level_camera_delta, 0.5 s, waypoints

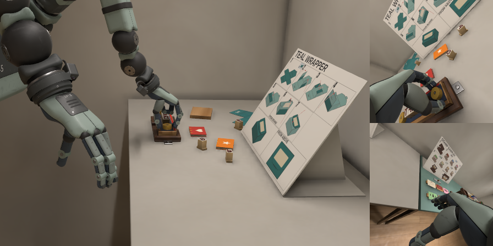R -136 286 630, 0 100 0, 86 0 -52, 81, tips 13 -10 103, 18 89 104, 3 90 105, -11 90 102. L -34 417 1247, 0 100 1, -94 0 -34, 34, tips 13 -16 104, 20 -62 105, 5 -63 105, -8 -33 54. Base. Camera 461, 1 31 95, 100 -4 0

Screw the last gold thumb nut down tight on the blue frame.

R500500500 L501497499499478500499t500500500i500501500m500501500r500500501 B500500500
